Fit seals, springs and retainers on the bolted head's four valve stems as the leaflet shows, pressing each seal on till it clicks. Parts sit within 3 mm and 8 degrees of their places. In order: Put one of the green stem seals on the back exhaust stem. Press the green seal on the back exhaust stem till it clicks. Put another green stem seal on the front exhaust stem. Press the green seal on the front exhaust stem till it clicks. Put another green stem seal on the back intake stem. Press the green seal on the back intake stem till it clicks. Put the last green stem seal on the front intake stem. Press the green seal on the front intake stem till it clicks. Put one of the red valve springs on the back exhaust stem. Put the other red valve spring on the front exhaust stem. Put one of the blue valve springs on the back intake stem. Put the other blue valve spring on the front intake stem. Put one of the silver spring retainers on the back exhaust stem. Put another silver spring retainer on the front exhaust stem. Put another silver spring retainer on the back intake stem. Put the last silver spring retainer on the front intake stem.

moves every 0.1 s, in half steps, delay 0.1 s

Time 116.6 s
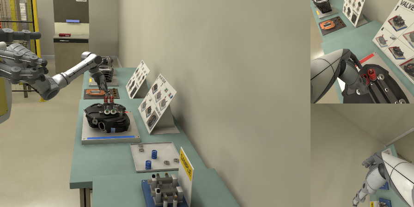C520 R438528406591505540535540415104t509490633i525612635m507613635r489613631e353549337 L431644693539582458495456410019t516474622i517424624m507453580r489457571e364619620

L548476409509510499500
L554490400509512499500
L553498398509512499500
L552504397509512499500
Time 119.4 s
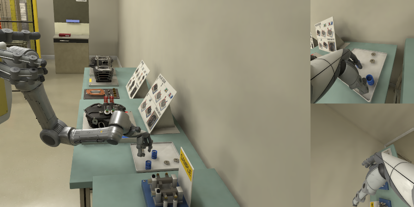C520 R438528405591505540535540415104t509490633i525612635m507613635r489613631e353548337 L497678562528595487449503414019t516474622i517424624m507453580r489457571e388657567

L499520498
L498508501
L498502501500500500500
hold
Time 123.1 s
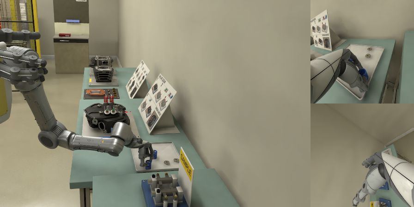C520 R438528405591505540535540415104t509490633i525612635m507613635r489613631e353548337 L499688560528595487449503414012t516469622i518430624m507453571r489456563e387658565

L482432523e507492524
L470422541508498501500e500490532
L461420555511498502500e495488538
L455424564514498502500e490486544
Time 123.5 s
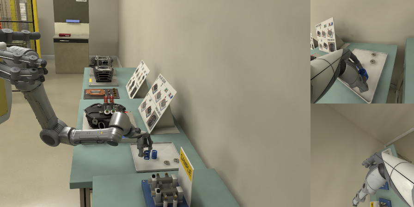C520 R438528405591505540535540416104t509490633i525612635m507613635r489613631e353548337 L496675565528595490449506414013t516470622i518430624m507452569r489455561e387656569

L451428569517496503500e485484548
L449434573517496503500e480482548
L446438575517496503500e476480552
L445442578515496504500e471478552
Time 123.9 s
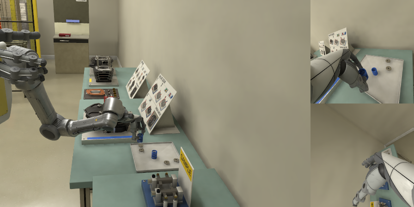C520 R438528406591505540535540416104t509490633i525612635m507613635r489613631e353548337 L487660579527596500451514414013t516470622i518430624m507452569r489455561e383653579

L445446578515496504500e468474552
L446448580517496503500e463472551
L445452581517496503500e457472550
L443456582517496503500e452470549
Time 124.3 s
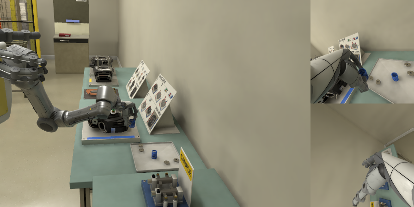C520 R438528406591505540535540416104t509490633i525612635m507613635r489613631e353548337 L476649595525596512453523415013t516470622i518430624m507452569r489455561e376648590

L442458583517496503500e448468547
L443462585517496503500e443466543
L444466587517496503500e439464538
L442472588517496503500e431464534
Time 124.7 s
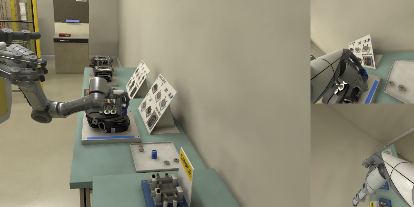C520 R438528406591505540535540416104t509490633i525612635m507613635r489613631e353549337 L464641613523595523454531417013t516470622i518430624m507452569r489455561e364641599

L442480588516498501500e427466525
L447494587516498501500e427470515
L454506580513496501500e434474508
L465520562
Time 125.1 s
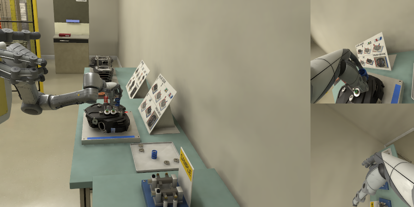C520 R438528406591505540535540416104t509490633i525612635m507613635r489613631e353549337 L453637632521592533455539420013t516470622i518430624m507452569r489455561e350634605

L479528542504500499500
L490524524
L495514511
L497506502
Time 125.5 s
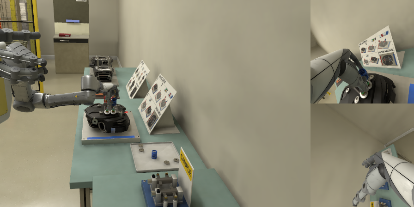C520 R438528406591505540535540415104t509490633i525612635m507613635r489613631e353549337 L449642642520591537455542421013t516470622i518430624m507452569r489455561e342632604

hold
hold
hold
Lt500495499r500499500
hold
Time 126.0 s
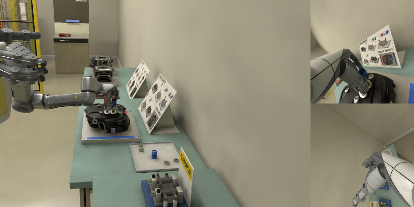C520 R438528406591505540535540415104t509490633i525612635m507613635r489613631e353549337 L448643642521591537455542421013t516470622i518430624m507452569r489455561e341632604

hold
hold
L496502501
L495508503500498500500
L494518509
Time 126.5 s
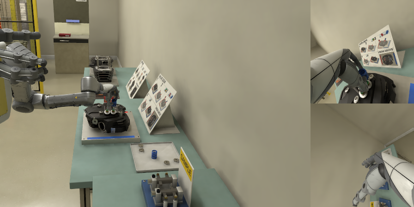C520 R438528406591505540535540415104t509490633i525612635m507613635r489613631e353549337 L448643642521591537455542421013t516470622i518430624m507452569r489454561e341632603

L495524513
L494530516
L494534519
L493532517t500495499e489502495
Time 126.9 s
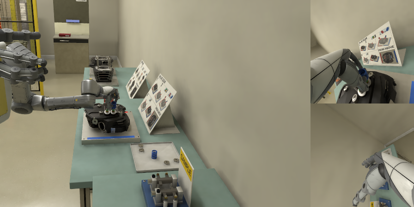C520 R438528406591505540535540415104t509490633i525612635m507613635r489613631e353549337 L448648645520591537456542421013t516470622i518430624m507452569r489454561e340634602

L494526516t500495499
L495520513t500495499
L495518511t500495499
L497512502t500495499
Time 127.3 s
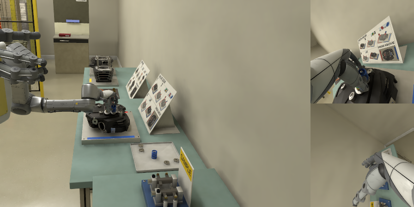C520 R438528406591505540535540415104t509490633i525612635m507613635r489613631e353549337 L447654648520591537456542421013t516470622i518430624m507452569r489454561e339634601

L499506498t500494499
Lt500494499
Lt500495499
L497500500t500495498
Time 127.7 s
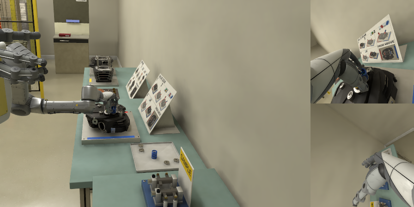C520 R438528406591505540535540415104t509490633i525612635m507613635r489613631e353549337 L447656649520591537456542421012t516469622i518430624m507452569r489454561e339635600

Lt500495498
L497500500t500496499i501504499
Lt500499500i500501500
Lt500500501i499500500
Lt500501500i500499500
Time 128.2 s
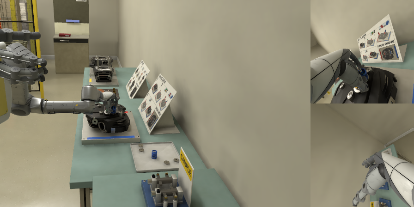C520 R438528406591505540535540415104t509490633i525612635m507613635r489613631e353549337 L447656649520591537456542421013t516470622i518429624m507452569r489454561e338635600

Lt500501500
Lt500502500i500499500
Lt500504500i500497500
Li499496499
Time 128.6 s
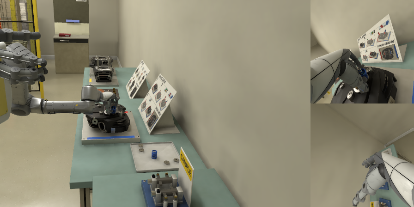C520 R438528406591505540535540415104t509490633i525612635m507613635r489613631e353549337 L447656648520591537456542421015t516471622i518428624m507452569r489454561e338635600

Lm500501503r500501502
Lm500501506r500501505
Lm500500506r500503507
Lm500500507r500502507
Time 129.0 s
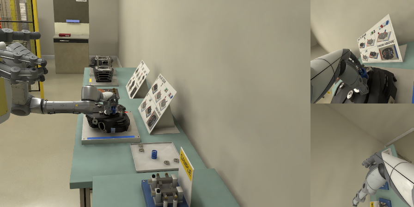C520 R438528406591505540535540415104t509490633i525612635m507613635r489613631e353549337 L447656648520591537456542421020t516474622i517424623m507453572r489455563e338635600

Lm500500505r500501505
Lm500500504
hold
L499496498r500500501
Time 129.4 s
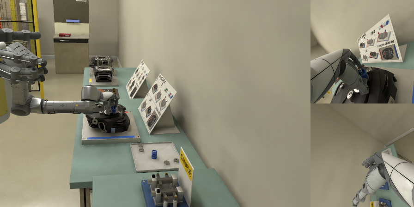C520 R438528406591505540535540415104t509490633i525612635m507613635r489613631e353549337 L447656648520591537456542421020t516474622i517424623m507453579r489457571e338635600

L499484491
L502470482
L508454470
L518446456497502500500e527496517
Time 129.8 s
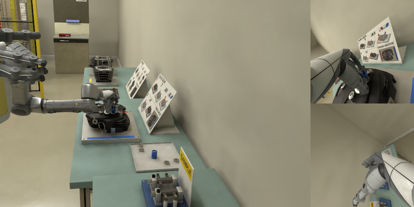C520 R438528406591505540535540415104t509490633i525612635m507613635r489613631e353549337 L447652646520591537456542421020t516474622i517424623m507453580r489457571e339635600

L541458437492504499500e550504516
L560478423484506499500e573516507
L574500418482506498500e584526494
L578514420479508498500e584530487
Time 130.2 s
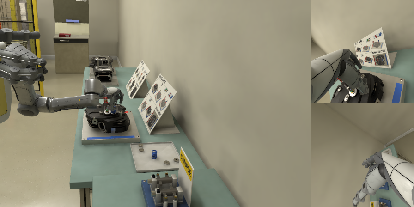C520 R438528406591505540535540415104t509490633i525612635m507613635r489613631e353549337 L457645632522593530454537419020t516475622i517424623m507453580r489457571e348636602

L578524423479508498500e582530481
L577530425479508498500e577530474
L575536427479508498500e573528468
L575540427478510496500e569526466
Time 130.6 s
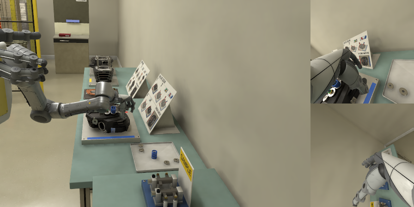C520 R438528406591505540535540415104t509490633i525612635m507613635r489613631e353549337 L474651616525596515450526417020t516475622i517424623m507453580r489457571e365642598

L577544428478510496500e562524463
L573550431478508496500e560522460
L572556432479508498500e554520459
L570560436480508497500e549520458
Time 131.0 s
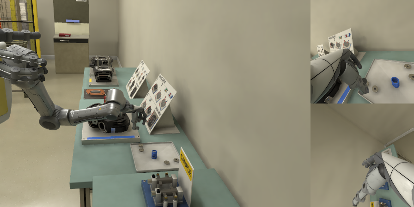C520 R438528406591505540535540415104t509490633i525612635m507613635r489613631e353548337 L490662600526596499446514417020t516475622i517424623m507453580r489457571e378647591

L564566442482508496500e541518458
L556570451482506496500e533516460
L539566465488504496500e521512468
L522556479493502497500
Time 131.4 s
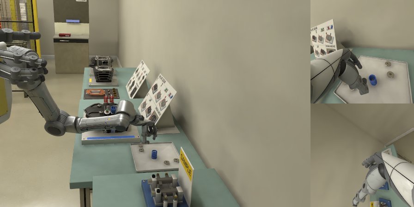C520 R438528406591505540535540415104t509490633i525612635m507613635r489613631e353548337 L503676588527595485442504419020t516475622i517424623m507453580r489457571e387651582

L506538491
L499522498
L497510502
hold
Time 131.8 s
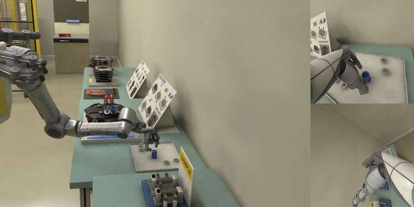C520 R438528406591505540535540415104t509490633i525612635m507613635r489613631e353548337 L505683586528595483441503419020t516475622i517424623m507453580r489457571e388652579

hold
hold
L502506496
L505514494
L505520494
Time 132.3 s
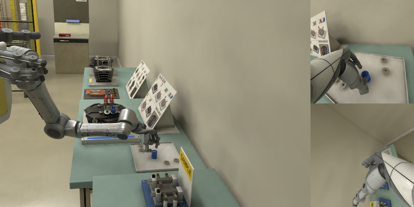C520 R438528406591505540535540415104t509490633i525612635m507613635r489613631e353548337 L506684586528595483441503419020t516475622i517424623m507453580r489457571e388652579

L505520497
L502516499
L499508498
L497502500
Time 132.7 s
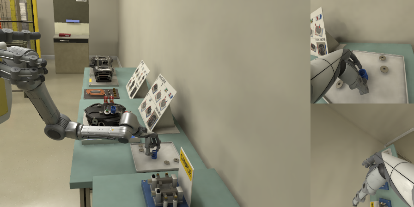C520 R438528406591505540535540415104t509490633i525612635m507613635r489613631e353548337 L507688585528595483441503419020t516475622i517424623m507453580r489457571e389653577

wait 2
Lt500498500i500501501
Lt501495500i501504501
Lt501495500i501505500
Lt501495500i501506500
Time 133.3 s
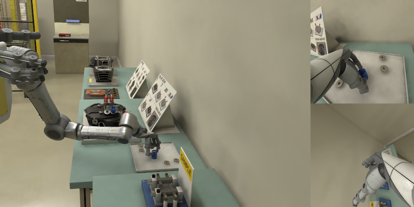C520 R438528406591505540535540415104t509490633i525612635m507613635r489613631e353548337 L507689585528595483441503419016t516472622i518426624m507453580r489457571e389653577

Lt501495500i500505500
Lt500499499i500501499
Lt500496499i500504498m500500498r500500498
Lt500495498i501505497m500500496r500500497
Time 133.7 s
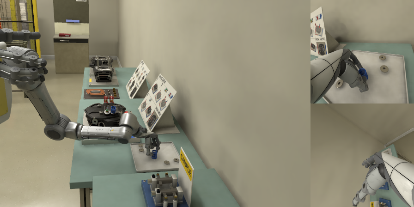C520 R438528406591505540535540415104t509490633i525612635m507613635r489613631e353548337 L507689585528595484441503419013t516470622i518429624m507453580r489457571e389653577

Lt500494499i501506498r500500497
Lm500500497r500500497
Lt500494499m500500497r500500497
Lt500495499m500500497r500500497
